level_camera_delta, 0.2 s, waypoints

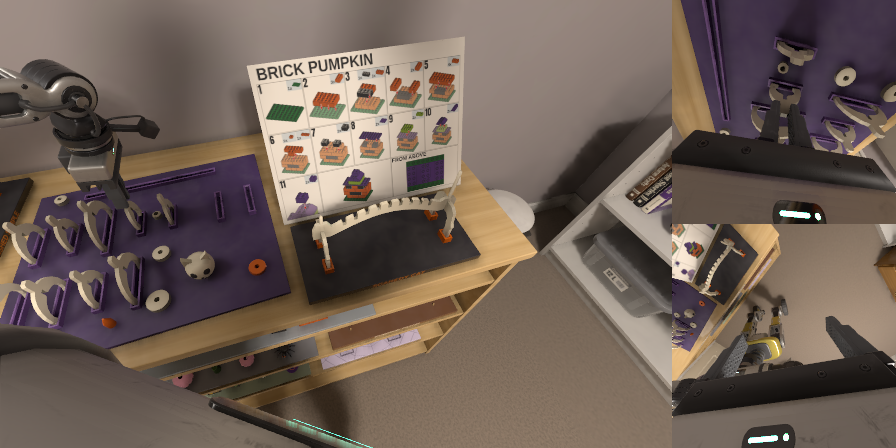R 319 -46 119, 0 100 0, 96 0 -29, 110. L -403 415 373, -16 99 -5, 32 1 -95, 13. Base. Head 17 53. Camera 507, 0 80 60, 100 0 0

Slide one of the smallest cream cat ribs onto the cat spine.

R500500500 L515463498500500500487 B500500500
